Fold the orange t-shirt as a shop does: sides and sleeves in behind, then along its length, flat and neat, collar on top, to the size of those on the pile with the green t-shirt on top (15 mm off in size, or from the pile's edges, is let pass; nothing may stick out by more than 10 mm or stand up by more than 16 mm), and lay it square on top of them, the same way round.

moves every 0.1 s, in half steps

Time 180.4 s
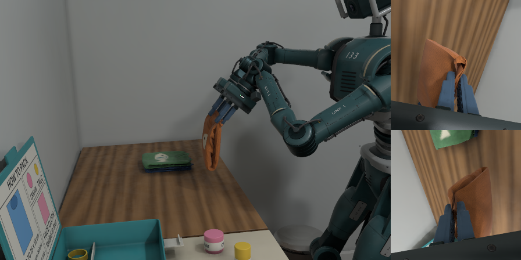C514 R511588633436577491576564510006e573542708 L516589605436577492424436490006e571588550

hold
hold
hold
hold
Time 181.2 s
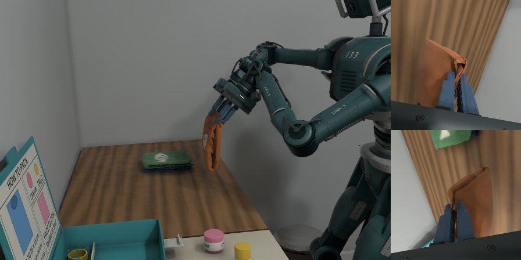C514 R511588633436577491576564510006e573542708 L516589605436577492424436490006e571588550

hold
hold
hold
hold
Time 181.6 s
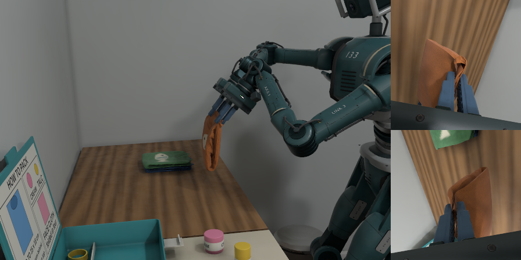C514 R511588633436577491576564510006e573542708 L516589605436577492424436490006e571588550

hold
hold
hold
B501501497
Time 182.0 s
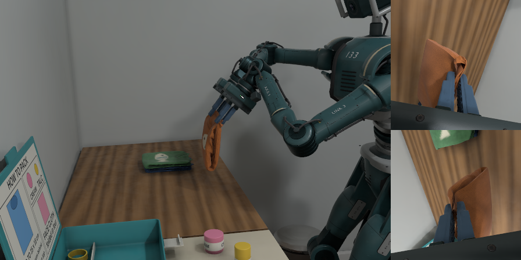C514 R511588633436577491576564510006e573542708 L516589605436577492424436490006e571588550

B506503487
B512505473
B519507458
B524509446
